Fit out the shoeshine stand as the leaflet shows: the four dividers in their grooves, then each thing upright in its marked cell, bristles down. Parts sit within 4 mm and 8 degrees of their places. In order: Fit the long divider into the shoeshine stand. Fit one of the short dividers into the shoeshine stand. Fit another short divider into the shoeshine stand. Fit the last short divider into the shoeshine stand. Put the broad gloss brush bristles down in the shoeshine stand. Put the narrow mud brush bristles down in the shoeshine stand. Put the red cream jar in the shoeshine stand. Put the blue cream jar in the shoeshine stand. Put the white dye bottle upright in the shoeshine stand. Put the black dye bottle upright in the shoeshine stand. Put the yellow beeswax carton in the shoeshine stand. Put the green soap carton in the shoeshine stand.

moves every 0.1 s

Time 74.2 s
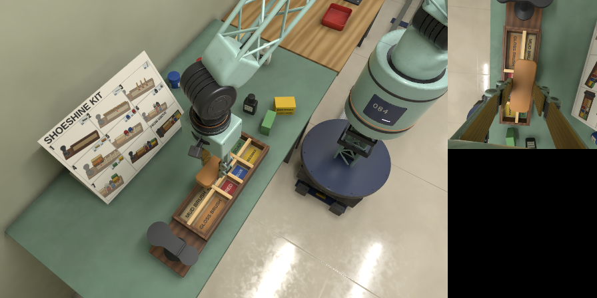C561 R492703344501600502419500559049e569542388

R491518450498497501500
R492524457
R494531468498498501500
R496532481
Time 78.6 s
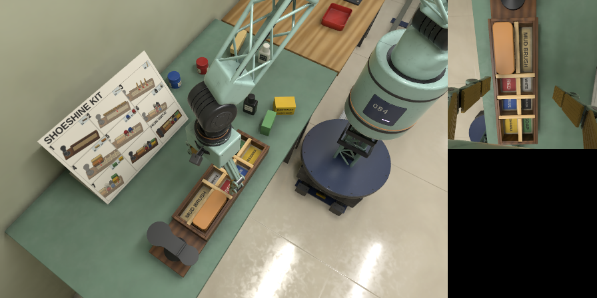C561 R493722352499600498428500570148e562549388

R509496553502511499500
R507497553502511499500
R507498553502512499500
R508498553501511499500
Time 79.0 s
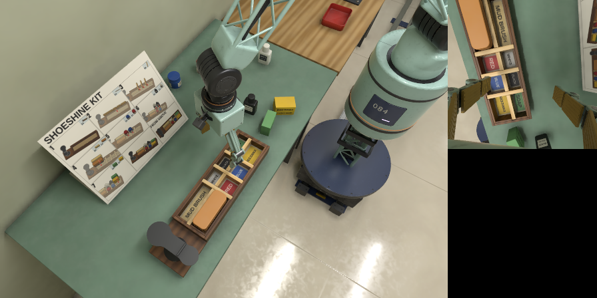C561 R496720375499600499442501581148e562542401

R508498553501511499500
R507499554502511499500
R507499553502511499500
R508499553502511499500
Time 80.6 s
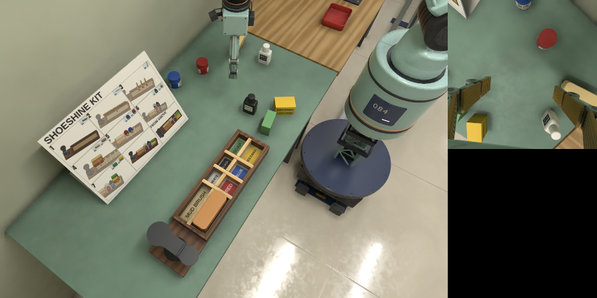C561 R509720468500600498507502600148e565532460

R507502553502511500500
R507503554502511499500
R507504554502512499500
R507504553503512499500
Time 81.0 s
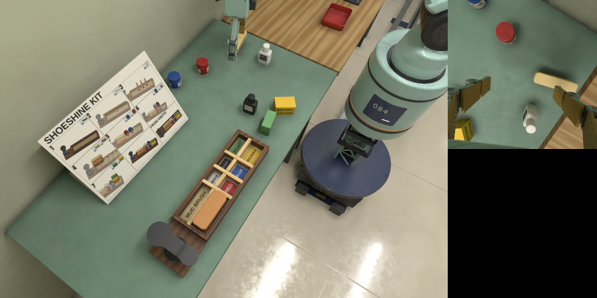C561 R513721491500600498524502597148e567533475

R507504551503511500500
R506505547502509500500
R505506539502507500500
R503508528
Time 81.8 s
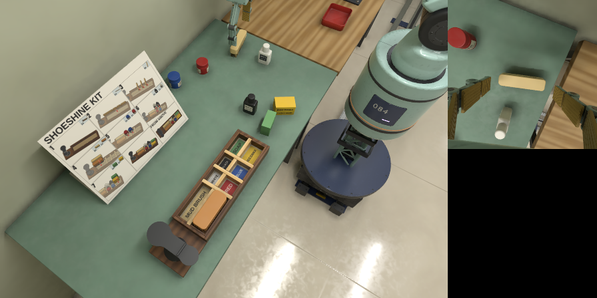C561 R516725512500600499537501593148e568537490

hold
R499504500
R499510500501500500500
R499518500
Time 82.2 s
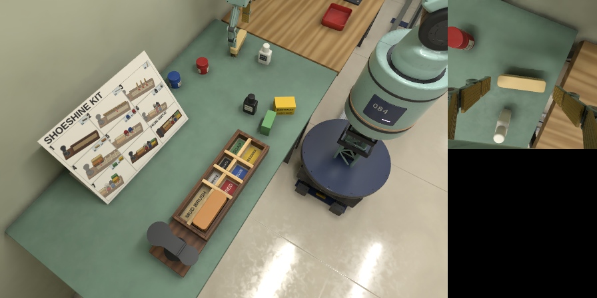C561 R515727512500600500537500593148e566538490

R499523499
R499521500
R500515500
R501507500
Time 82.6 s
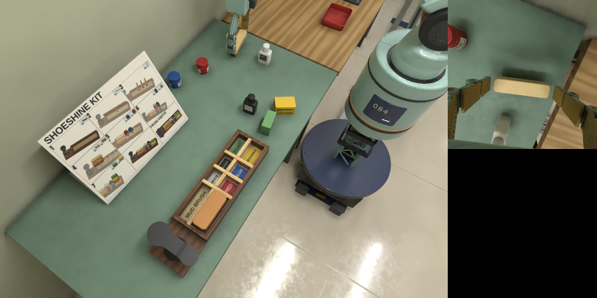C561 R515736512500600500537500593148e561544492

R500503500
hold
hold
R500500500500500500470
hold
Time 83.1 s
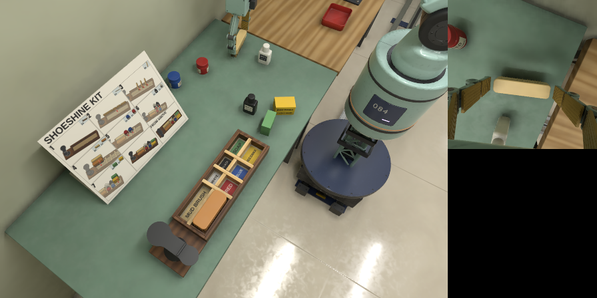C561 R515736512500600500537500593146e560545493

hold
hold
hold
hold
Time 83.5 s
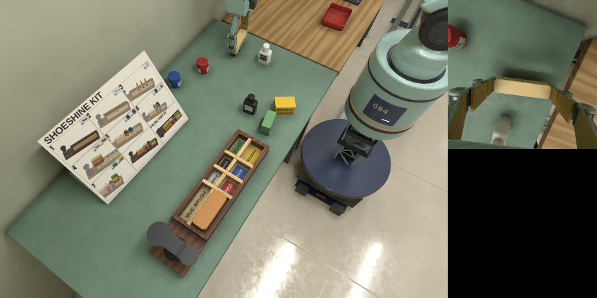C561 R515736512500600500537500593129e560544493

R500494499
R499482496
R497474486
R494473470
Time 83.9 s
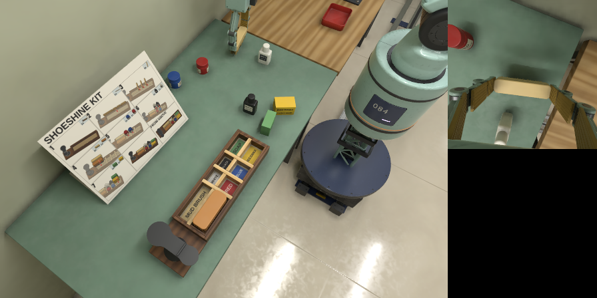C561 R515730510499600500537500593129e564540489

R490478457500501499500
R489482451500502499500
R488486450
R489489449498501500500
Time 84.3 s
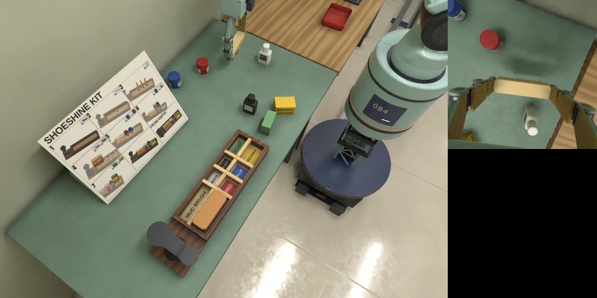C561 R510721490500600503539498592129e566534473

R489491449498502500500
R489492449498502500500
R488493448498502500500
R488495448
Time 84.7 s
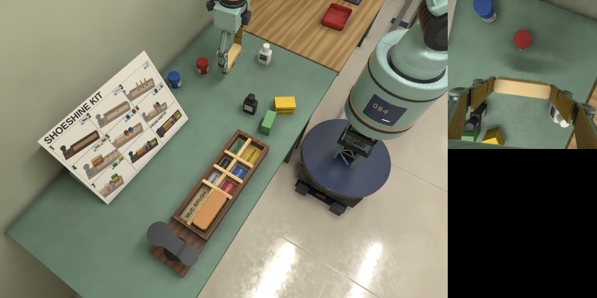C561 R506718470500600503541498591129e565532458

R488496448498502500500
R489496448
R489496447497502500500
R488497447
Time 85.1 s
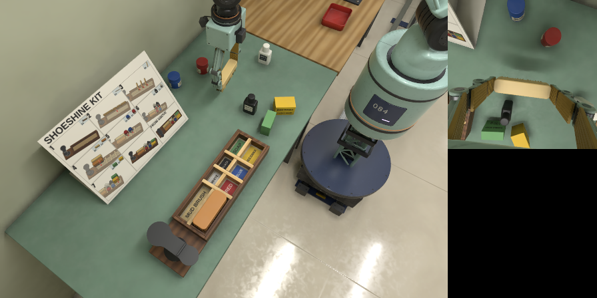C561 R501715445500600502544498590129e565532444

R488498448498501500500
R489498448498502500500
R488498448498502501500
R488499448498501501500
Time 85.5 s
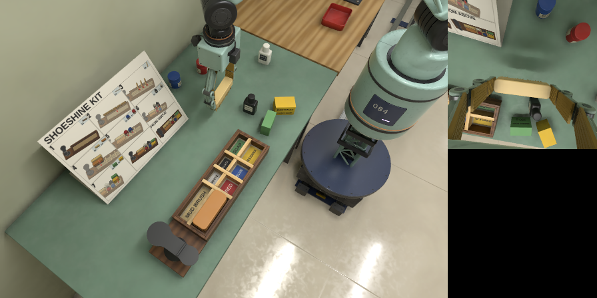C561 R497714425501600502546498589129e563534430

R488499447498501501500
R488500448498502501500
R489501448498502500500
R488501448498502500500
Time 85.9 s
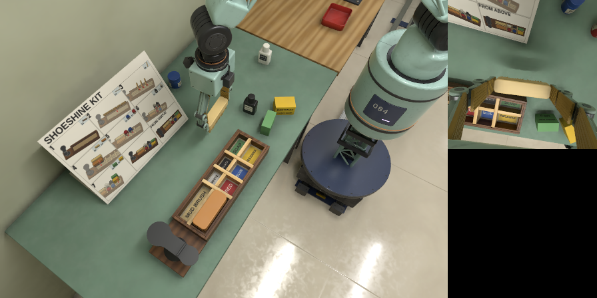C561 R491714399500600502549498587129e562537417

R487501447
R488502447498502501500
R488503447
R488503448498501501500
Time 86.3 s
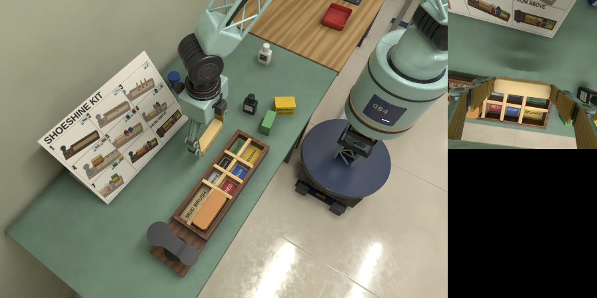C561 R487714376501600502551498586129e560543404

R488504448498502501500
R488505448
R488506448498502501500
R488508448
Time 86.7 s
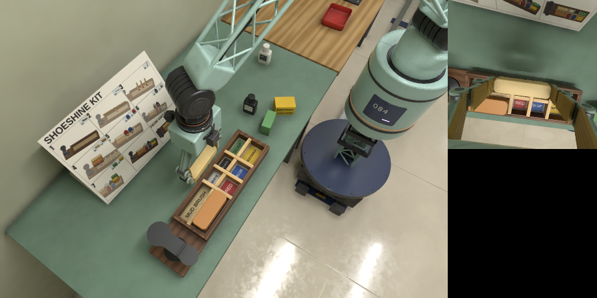C561 R482716354501600502553498585129e558551391

R489509451498501501500
R490511456498501501500
R492513465498501501500
R494515477498501501500
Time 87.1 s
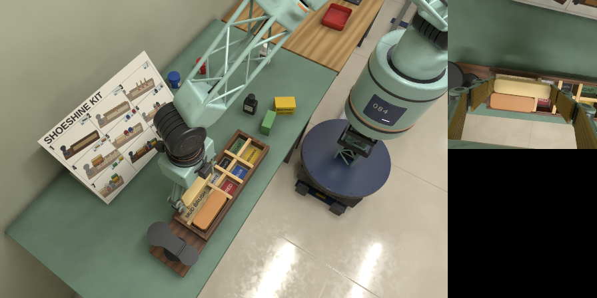C561 R478720335501600503555497584129e555561379

R496511488
R498505496
R500501500
R500500501
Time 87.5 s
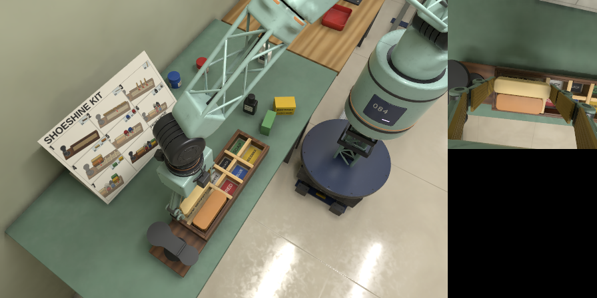C561 R477723331500600501555499583129e554563378

hold
R500502500500500500500
R500507500
R500513500500500501500
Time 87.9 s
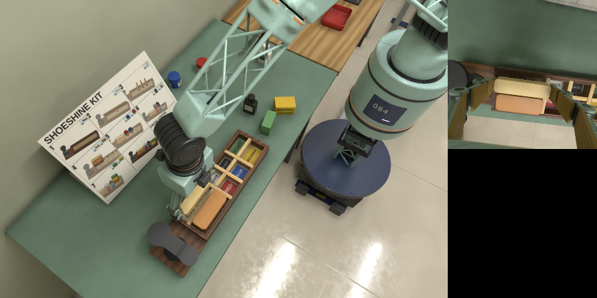C561 R477724331500600501555500583129e554564378

R500516500
R500516500
R500515500
R500510500
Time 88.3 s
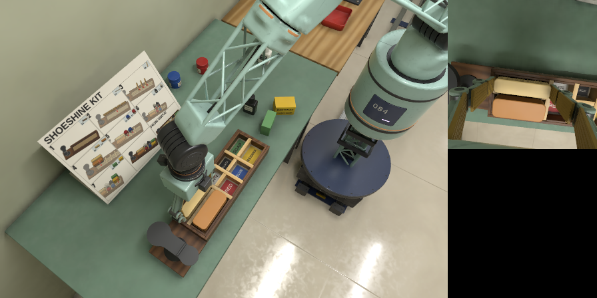C561 R477732331500600501555500583129e552568376

hold
hold
R500502500499500500515
R500502500499500500511
